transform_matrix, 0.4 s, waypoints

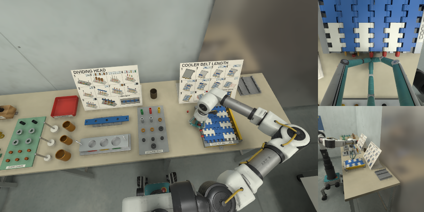R 443 -297 29, 0 0 -100, -87 50 0, 1, tips 0 -7 199, 6 3 199, -6 3 199. Base. Head -6 60. Camera 67 -16 995, 49 -5 -87, -10 -99 0
matrix: -0.497 -0.868 0.002 0.443 -0.868 0.497 0.000 -0.297 -0.001 -0.002 -1.000 0.029; gripper: 0.001; thumb: 0.000 -0.007 0.199; index: 0.006 0.003 0.199; middle: -0.006 0.003 0.199
base: 0.000 0.000 0.000
head: -0.100 1.050

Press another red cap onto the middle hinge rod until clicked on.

matrix: -0.499 -0.867 0.002 0.444 -0.867 0.499 -0.001 -0.310 0.000 -0.002 -1.000 0.030; gripper: 0.003; thumb: 0.000 -0.008 0.200; index: 0.007 0.004 0.200; middle: -0.007 0.005 0.200
